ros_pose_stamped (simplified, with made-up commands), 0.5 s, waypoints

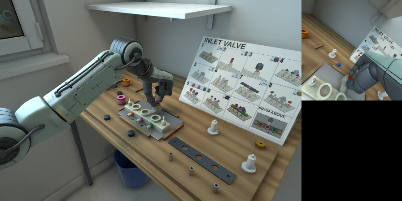R 425 -434 82, 4 -5 -100, 62 -78 7, 7, tips 19 37 149, 21 74 151, 8 53 80, -14 50 71. Base. Camera -176 -351 448, 85 -8 -52, -11 -99 -2
pose: {position: {x: 0.4255, y: -0.4343, z: 0.0823}, orientation: {x: 0.944, y: 0.327, z: 0.013, w: 0.030}}
gripper: {position: 0.0075}
thumb: {thumb_x: 0.0192, thumb_y: 0.0368, thumb_z: 0.1487}
index: {index_x: 0.0211, index_y: 0.0741, index_z: 0.1506}
middle: {middle_x: 0.0080, middle_y: 0.0527, middle_z: 0.0804}
ring: {ring_x: -0.0137, ring_y: 0.0500, ring_z: 0.0713}
base: {forward: 0.0000, left: 0.0000, turn_left: 0.000}

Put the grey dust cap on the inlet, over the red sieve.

pose: {position: {x: 0.4255, y: -0.4344, z: 0.0852}, orientation: {x: 0.944, y: 0.327, z: 0.013, w: 0.030}}
gripper: {position: 0.0142}
thumb: {thumb_x: 0.0193, thumb_y: 0.0327, thumb_z: 0.1487}
index: {index_x: 0.0203, index_y: 0.0795, index_z: 0.1506}
middle: {middle_x: 0.0080, middle_y: 0.0527, middle_z: 0.0857}
ring: {ring_x: -0.0137, ring_y: 0.0480, ring_z: 0.0786}
base: {forward: -0.0001, left: 0.0000, turn_left: 0.001}
